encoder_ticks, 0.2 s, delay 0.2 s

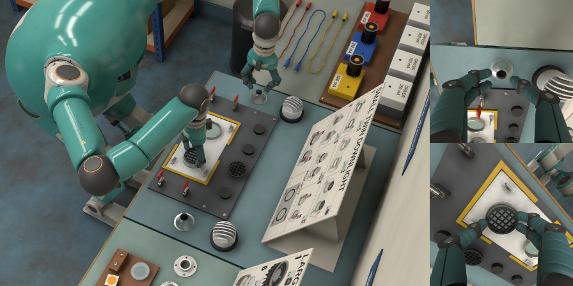R joints 115 74 -64 122 -80 95 120, 449 -172 30, -1 -1 -100, -71 70 0, 48, tips 0 -32 146, 12 33 146, -12 33 147. L joints 144 64 -99 104 -69 80 66, 518 126 49, 0 0 -100, 100 1 0, 31, tips 0 24 145, 12 -24 146, -12 -24 146. Torso joints 266. Base. Camera 878 -997 1347, -24 54 -81, 90 43 2
3357,2886,1316,3433,1137,3132,3416,48,0,-32,146,12,33,146,-12,33,147,3681,2778,922,3227,1258,2953,2795,31,0,24,145,12,-24,146,-12,-24,146,266,0,0,2048

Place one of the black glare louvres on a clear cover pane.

3355,2886,1316,3433,1134,3130,3417,54,0,-36,146,12,36,147,-12,36,147,3681,2778,922,3227,1258,2953,2795,32,0,25,146,12,-24,147,-12,-24,147,266,0,0,2048
